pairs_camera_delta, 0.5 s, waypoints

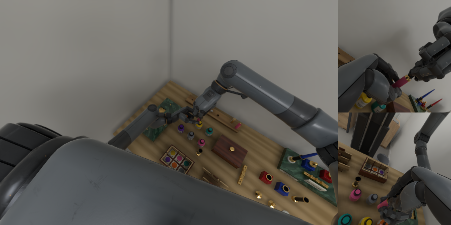R 151 10 600, 0 49 87, -84 48 -27, 1, tips 17 39 124, 24 55 124, 6 57 125, -13 40 62. L 144 36 655, 86 44 -24, -50 76 -42, 9, tips 16 -34 123, 25 -59 124, 6 -59 124, -13 -42 56. Base. Head 20 60. Camera 729, 0 -50 -87

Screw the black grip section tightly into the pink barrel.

R: position x=+3 y=-3 z=-1 grip=-1 thumb thumb_x=+1 thumb_y=+14 thumb_z=-5 index index_x=+0 index_y=-4 index_z=-2 middle middle_x=+0 middle_y=-9 middle_z=-4 ring ring_x=+0 ring_y=+1 ring_z=-4 | L: position x=+0 y=+0 z=+0 grip=-9 thumb thumb_x=+3 thumb_y=-20 thumb_z=-8 index index_x=-1 index_y=+10 index_z=-4 middle middle_x=+0 middle_y=+9 middle_z=-4 ring ring_x=+0 ring_y=+0 ring_z=+0 | base forward=+0 left=+0 turn_left=+0.0 | head pan=-0.1 tilt=-0.1
